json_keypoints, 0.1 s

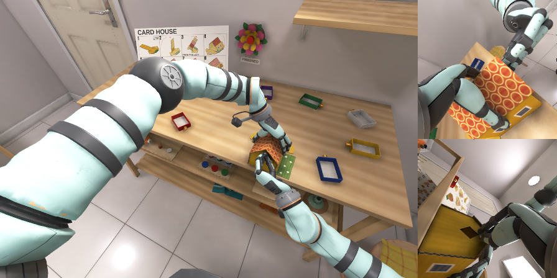R 509 -9 84, 98 18 0, -16 89 42, 0, tips 11 34 102, 19 39 104, 4 41 104. L 573 -21 65, 0 0 -100, 20 98 0, 81, tips 11 12 102, 17 -89 104, 3 -88 105. Base. Camera 159 26 548, 61 24 -75, 31 -95 -5
{"right": {"points": [391.0, -30.7, 84.7, 510.7, -18.3, 80.3, 507.5, -0.4, 88.7], "thumb": [10.7, 34.2, 102.4], "index": [18.6, 39.0, 104.4], "middle": [3.6, 40.8, 104.2]}, "left": {"points": [572.0, -21.1, 185.1, 582.4, 28.2, 65.1, 562.7, -70.5, 65.0], "thumb": [11.4, 11.6, 101.8], "index": [17.1, -88.7, 104.1], "middle": [3.1, -87.9, 105.2]}, "base": [0.0, 0.0, 0.000]}

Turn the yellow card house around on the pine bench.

{"right": {"points": [397.7, -28.5, 84.1, 517.6, -18.4, 79.5, 514.7, -0.1, 88.0], "thumb": [11.7, 38.2, 101.4], "index": [18.7, 40.0, 104.4], "middle": [3.7, 40.2, 105.0]}, "left": {"points": [571.1, -21.3, 182.7, 580.5, 24.1, 62.7, 562.2, -66.6, 62.7], "thumb": [14.1, 4.2, 103.8], "index": [18.1, -79.8, 106.2], "middle": [3.2, -83.6, 105.5]}}
